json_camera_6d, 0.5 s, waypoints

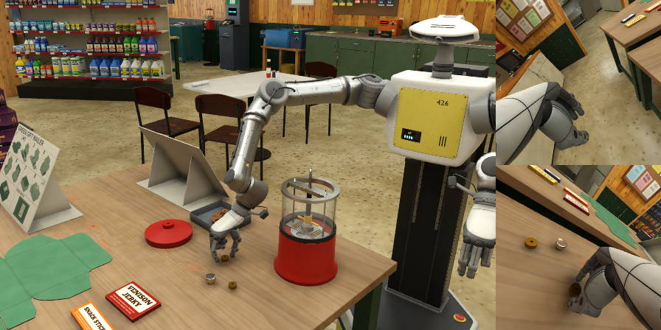R -74 292 1356, 0 93 37, -90 16 -40, 21, tips 14 24 134, 17 77 136, 7 47 80, -11 43 72. L 514 237 992, 0 93 37, 50 -32 81, 30, tips 15 -27 134, 25 -73 135, 7 -74 135, -11 -44 71. Base. Camera 794, 0 -93 -37
{"right": {"position": [-0.074, 0.292, 1.356], "rotation": [0.430, 0.338, -0.837, -0.903, 0.162, -0.398], "gripper": 0.021, "thumb": [0.014, 0.024, 0.134], "index": [0.017, 0.077, 0.136], "middle": [0.007, 0.047, 0.080], "ring": [-0.011, 0.043, 0.072]}, "left": {"position": [0.514, 0.237, 0.992], "rotation": [-0.867, -0.180, 0.464, 0.498, -0.322, 0.805], "gripper": 0.030, "thumb": [0.015, -0.027, 0.134], "index": [0.025, -0.073, 0.135], "middle": [0.007, -0.074, 0.135], "ring": [-0.011, -0.044, 0.071]}, "base": [0.000, 0.000, 0.000]}

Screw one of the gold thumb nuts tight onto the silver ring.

{"right": {"position": [-0.074, 0.291, 1.356], "rotation": [0.430, 0.338, -0.837, -0.903, 0.161, -0.399], "gripper": 0.012, "thumb": [0.016, 0.031, 0.135], "index": [0.017, 0.068, 0.136], "middle": [0.007, 0.047, 0.080], "ring": [-0.011, 0.043, 0.071]}, "left": {"position": [0.514, 0.237, 0.992], "rotation": [-0.867, -0.180, 0.464, 0.498, -0.322, 0.805], "gripper": 0.030, "thumb": [0.015, -0.027, 0.134], "index": [0.026, -0.072, 0.135], "middle": [0.007, -0.074, 0.135], "ring": [-0.011, -0.044, 0.071]}, "base": [0.000, 0.000, 0.000]}
